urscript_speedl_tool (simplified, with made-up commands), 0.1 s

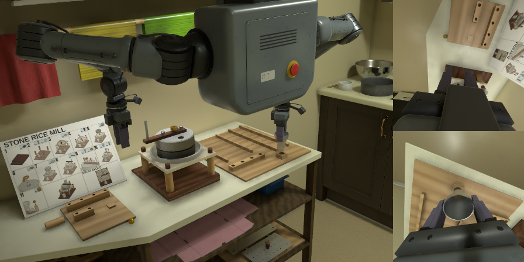R 337 660 1517, 0 100 0, -39 0 -92, 61. L -293 505 1186, 0 100 0, -59 0 81, 31. Base. Camera 776, -2 37 93, 100 6 0

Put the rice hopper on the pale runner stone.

right: speedl(in_tool([-0.122, 0.112, -0.151, 0.01, 0.03, -0.44]), a=5)
right: rq_move(101)
left: speedl(in_tool([0.000, 0.000, 0.000, 0.00, 0.00, 0.00]), a=5)
left: rq_move(170)
set_base([0.000, 0.000, 0.00])
